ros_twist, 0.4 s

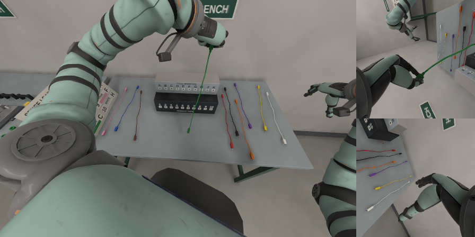R 549 -278 311, 21 -34 -92, 85 52 1, 81, tips 13 -10 103, 18 89 104, 3 90 105. L 456 116 470, 80 16 -59, -20 98 -1, 1, tips 13 -30 104, 13 -50 105, 5 -38 53. Base. Head 26 53. Camera 75 33 629, 52 27 -81, 45 -90 -1

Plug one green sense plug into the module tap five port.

right_twist: {linear: {x: 0.000, y: 0.000, z: 0.000}, angular: {x: 0.00, y: 0.00, z: 0.00}}
right_gripper: {position: 0.081}
right_thumb: {thumb_x: 0.000, thumb_y: 0.000, thumb_z: 0.000}
right_index: {index_x: 0.000, index_y: 0.000, index_z: 0.000}
right_middle: {middle_x: 0.000, middle_y: 0.000, middle_z: 0.000}
left_twist: {linear: {x: 0.000, y: 0.000, z: 0.000}, angular: {x: 0.00, y: 0.00, z: 0.00}}
left_gripper: {position: 0.000}
left_thumb: {thumb_x: -0.003, thumb_y: 0.000, thumb_z: 0.002}
left_index: {index_x: 0.000, index_y: 0.000, index_z: 0.000}
left_middle: {middle_x: 0.000, middle_y: 0.000, middle_z: 0.000}
cmd_vel: {linear: {x: 0.000, y: 0.000}, angular: {z: 0.000}}
head: {pan: 0.00, tilt: 0.00}
